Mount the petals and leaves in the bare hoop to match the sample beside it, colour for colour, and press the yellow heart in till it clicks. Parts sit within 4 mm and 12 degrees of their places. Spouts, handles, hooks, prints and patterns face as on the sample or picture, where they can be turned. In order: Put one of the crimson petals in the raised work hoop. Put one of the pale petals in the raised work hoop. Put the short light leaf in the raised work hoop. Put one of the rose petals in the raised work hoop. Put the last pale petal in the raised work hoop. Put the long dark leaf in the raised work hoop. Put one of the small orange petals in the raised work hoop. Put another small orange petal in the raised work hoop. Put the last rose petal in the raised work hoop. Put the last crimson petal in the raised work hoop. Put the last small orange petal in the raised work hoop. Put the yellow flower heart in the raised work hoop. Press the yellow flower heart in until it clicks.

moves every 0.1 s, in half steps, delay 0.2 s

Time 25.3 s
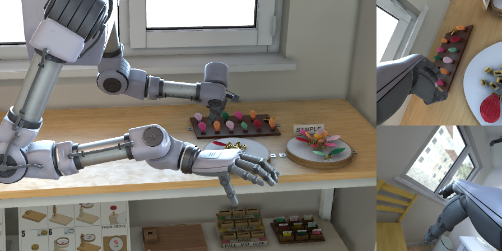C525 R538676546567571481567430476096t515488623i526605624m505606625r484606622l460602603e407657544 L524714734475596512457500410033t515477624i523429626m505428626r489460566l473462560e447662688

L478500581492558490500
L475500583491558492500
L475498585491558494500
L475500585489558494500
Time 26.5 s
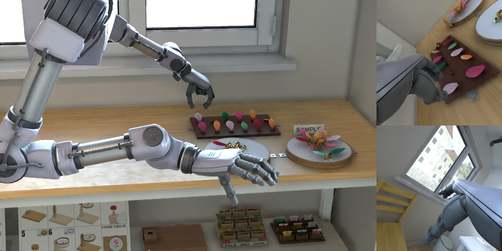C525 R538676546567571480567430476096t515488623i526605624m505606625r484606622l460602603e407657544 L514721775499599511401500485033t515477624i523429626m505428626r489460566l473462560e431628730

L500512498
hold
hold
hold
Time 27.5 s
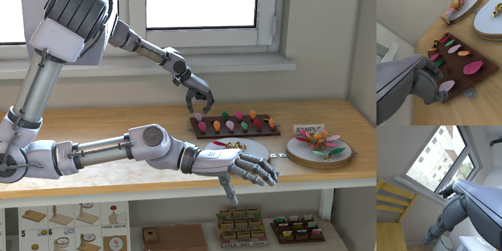C525 R538676546567571480567430476096t515488623i526605624m505606625r484606622l460602603e407657544 L513725775498599511401500485033t515477624i523429626m505428626r489460566l473462560e434632728

L500518500
L502516498t500498500i500502500m500502500
L500512500t500495500i499506500m500506500
L500506500t500495500
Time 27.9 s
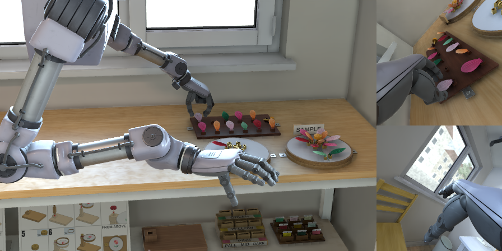C525 R538676546567571480567430476096t515488623i526605624m505606625r484606622l460602603e407657544 L514728774499599511401501486033t515477624i523429626m505429626r489460566l473462560e436635726

Lt500495500i499506500m500506500
Lt500501500i500501500
L500502500t500492498i500505498m500504498r500500499l500500499
Lt501483495i499508497m500507496r500500497l500500497
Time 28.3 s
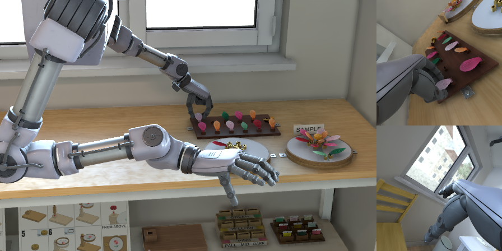C525 R538676546567571480567430476096t515488623i526605624m505606625r484606622l460602603e407657544 L514729774499599511401501486024t515474625i522435626m505434626r489460566l473462560e437636725

Lt502476492i499511496m500510495
Lr500500497l500500498
Lt502478493i499511497r500500497l500500498
Ll500500498
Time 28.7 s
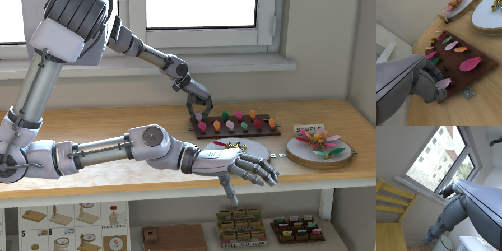C525 R538676546567571480567430476096t515488623i526605624m505606625r484606622l460602603e407657544 L514730774499599511401501486022t515472624i522436625m505435625r489460563l473462557e437636725

L500498500r500500497l500500498
L500488500
L500476500r500499497l500499498
L500458500
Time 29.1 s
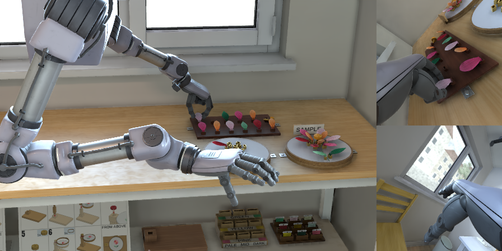C525 R538676546567571480567430476096t515488623i526605624m505606625r484606622l460602603e407657544 L514729774499599511401501486022t515472624i522436625m505435625r489460559l473462555e437636725

L505444495502502500500
L517440475502508500500r500499499l500499498
L532444451502514500500
L544462431504520501500
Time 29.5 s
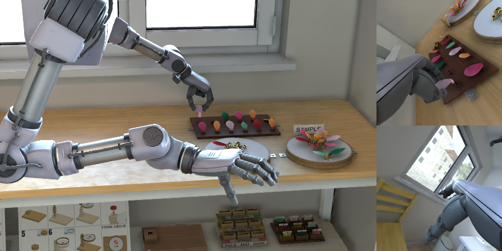C525 R538676546567571481567430476096t515488623i526605624m505606625r484606622l460602603e407657544 L514720774499599512401500487022t515472624i522436625m505435625r488459557l473461553e432630729

L555478417506524499500
L561490408506526499500
L563498407506526499500
L563500409506528499500
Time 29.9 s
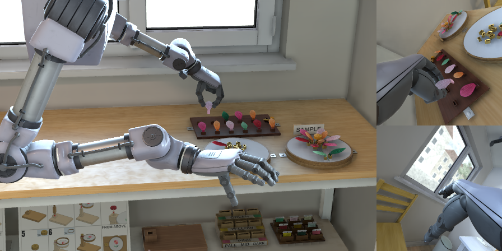C525 R538676546567571480567430476096t515488623i526605624m505606625r484606622l460602603e407657544 L524713759501599516400500501022t515472624i522436625m505435625r488458556l472460551e430627731

L561500408506528499500r500499499l500499499
L561500410506526499500
L558502414507524497500
L552504423507522497500
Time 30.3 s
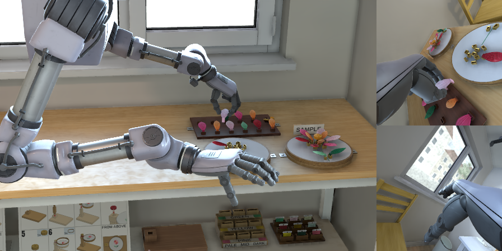C525 R538676546567571480567430476096t515488623i526605624m505606625r484606622l460602603e407657545 L537713741504598520402500521022t515472624i522436625m505435625r488457556l472460551e435640722

L542508435504520499500
L527520458502512500500
L514530478502506500500
L506532491
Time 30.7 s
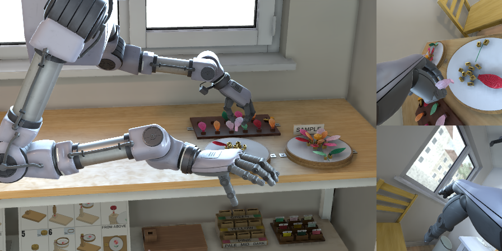C525 R538676546567571480567430476096t515488623i526605624m505606625r484606622l460602603e407657545 L547714726509597523406500535022t515472624i522436625m505435625r488457556l472459550e442651710

L503530496500502498500
L500520500
L500512502
hold
